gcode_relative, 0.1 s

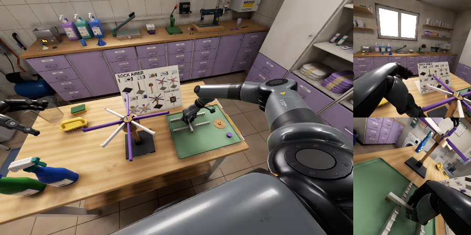R 559 -273 49, 0 1 -100, 7 100 1, 8, tips 17 34 124, 24 58 125, 6 59 125, -13 40 66. L 539 333 378, 7 -69 -72, -99 7 -16, 96, tips 17 13 122, 29 -106 123, 6 -107 125, -18 -107 121. Base. Head -20 52. Camera 121 -26 717, 58 -21 -78, -34 -94 0

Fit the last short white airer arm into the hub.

T1 G91 G1 X0.0 Y0.0 Z0.0 A0.0 B0.0 C0.0 S0.0
T1 M100 (thumb) 0.0 -1.5 -0.9
T1 M100 (index) 0.9 2.9 -0.1
T1 M100 (middle) 0.0 3.1 -0.1
